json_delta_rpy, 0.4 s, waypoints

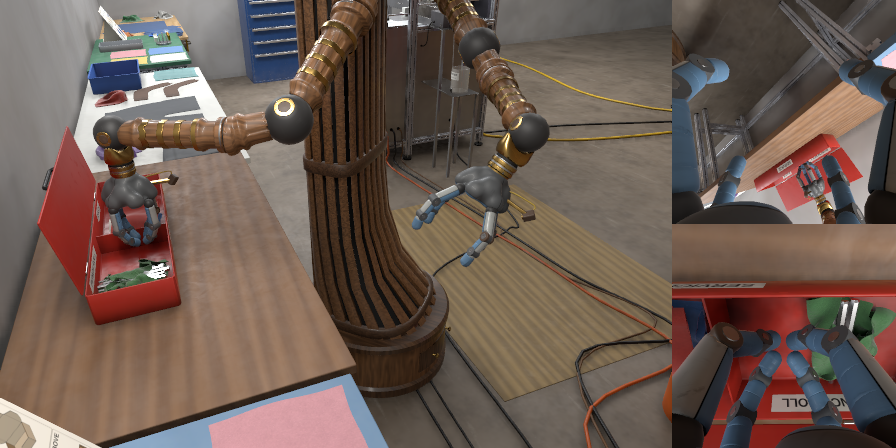R -332 -775 930, 1 0 -100, 4 -100 0, 18, tips 0 -19 177, 17 0 177, 0 19 177, -18 0 177. L 406 -547 990, -44 -40 -81, 69 -72 -2, 160, tips 0 89 179, 90 0 179, 0 -90 179, -90 0 179. Base. Camera 643 -1505 1599, -41 76 -51, 89 46 -3

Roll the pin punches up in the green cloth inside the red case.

{"right": {"position": {"x": 0.4, "y": -0.2, "z": -4.3}, "rotation": {"roll": -0.2, "pitch": 0.8, "yaw": 0.0}, "grip": 0.10, "thumb": {"thumb_x": 0.0, "thumb_y": -1.3, "thumb_z": 1.9}, "index": {"index_x": 3.4, "index_y": 0.0, "index_z": 1.3}, "middle": {"middle_x": 0.0, "middle_y": 1.4, "middle_z": 1.4}, "ring": {"ring_x": -2.0, "ring_y": 0.0, "ring_z": 2.1}}, "left": {"position": {"x": 0.2, "y": -0.5, "z": -0.3}, "rotation": {"roll": 0.5, "pitch": -0.1, "yaw": -0.2}, "grip": 0.81, "thumb": {"thumb_x": 0.0, "thumb_y": 0.2, "thumb_z": 0.0}, "index": {"index_x": 0.6, "index_y": 0.0, "index_z": -0.6}, "middle": {"middle_x": 0.0, "middle_y": 0.5, "middle_z": -0.3}, "ring": {"ring_x": -0.1, "ring_y": 0.0, "ring_z": -0.6}}, "base": {"forward": -0.2, "left": -0.1, "turn_left": -0.1}}
